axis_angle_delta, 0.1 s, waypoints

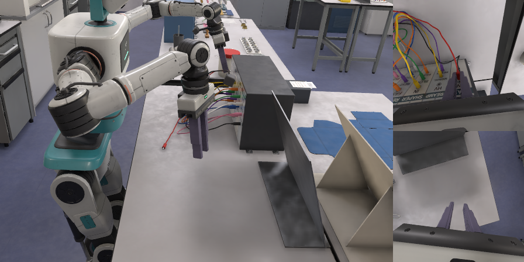R 390 -399 1072, 12 -6 -99, -42 -91 0, 30. L 534 342 1036, 31 0 -95, 0 100 0, 11. Base. Camera 323 -1235 1593, 6 87 -48, 100 -3 5

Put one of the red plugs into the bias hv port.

right position: 0.0 0.0 0.0
left position: 1.9 0.0 0.0; rotation: -0.12 -0.23 0.97 0.3; gripper: 0.0
base: 0.0 0.0 0.0
